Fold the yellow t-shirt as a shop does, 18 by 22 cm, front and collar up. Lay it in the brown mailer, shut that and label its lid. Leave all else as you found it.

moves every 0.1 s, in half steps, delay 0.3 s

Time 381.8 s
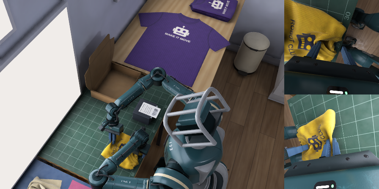C552 R476879457499591459410518540007e535809521 L511885444495600506591507459066e467828382

R500500500497502495500 L498520501
R500500500497502495500 L500520500
R500500500499500494500 L500520500
R500500500499500494500 L500520500
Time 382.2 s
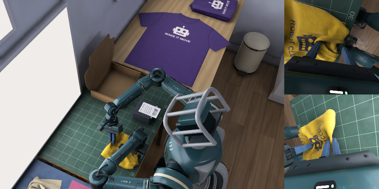C552 R476879457503590457411522540007e535810521 L510887445495600504591507459069e467828382

R500500500498500496500 L500516500
L500510500
hold
hold
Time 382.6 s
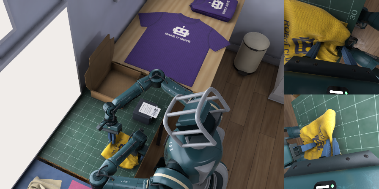C552 R476879457507590456412526540007e534811520 L510892445495600505591507459069e467830382

hold
L498504501500500500493
L496504502501500502487
L495504503
L494504501501500502492
L492504502
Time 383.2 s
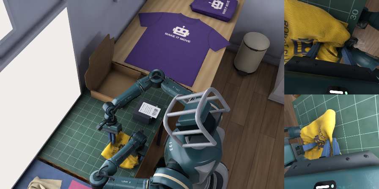C552 R476879457507589455412527540007e534812520 L510892445495600505591507459066e467831382

L494504501501500502493
L492504502500500504500
L494504501500500504494
L494504501
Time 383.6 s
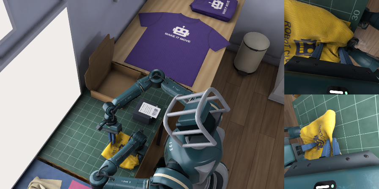C552 R476879457507589455412527540008e534812520 L509892445493600505591508459050e467831382

L494504501502500504493
L492504502503500505500
L494504501503500505493
L492504502503500505500
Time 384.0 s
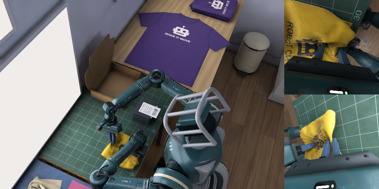C552 R476879457507589455412527540008e534812520 L508892446491599506590510459039e467830382

L492504502504500507493
L490504503
L493504504502498504493
L490504503
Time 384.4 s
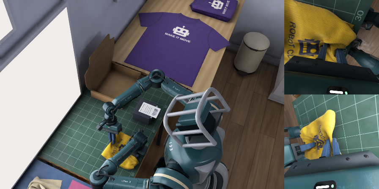C552 R476879457507589455412527540008e534812520 L507892446488599508590514459028e467830383

L494502501500500500494
L494502501
L495502503500500500494
L495502503
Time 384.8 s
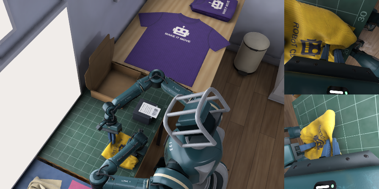C552 R476879457507589455412527540008e534812520 L506892447485598509590517460016e467830383

R500500500 L495502503
hold
hold
hold
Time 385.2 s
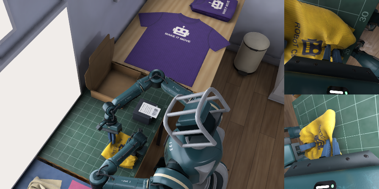C552 R476879457507589455412527540007e534812520 L505892447485598509590517459008e467830382

hold
hold
hold
R500500500499500498500
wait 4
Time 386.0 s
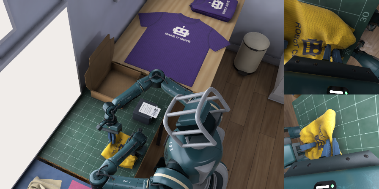C552 R476879457508589455413528540007e534812520 L504892447485598509590517459007e467829382

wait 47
L499496498
R498498501 L501490497503500501500
R498494501502500499500 L502482499507502501500
R500492500 L502474499510502502500
R500492500502498499500 L504470498510502502500
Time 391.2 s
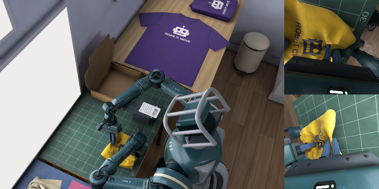C552 R476879457508589455413528540007e534812520 L504892447485598509590518459007e467829382

R499494503 L504470498510502502500
R498494501502500499500 L504470498510502502500
R498494501 L504470498510502502500
R500492500502500499500 L504470498510502502500
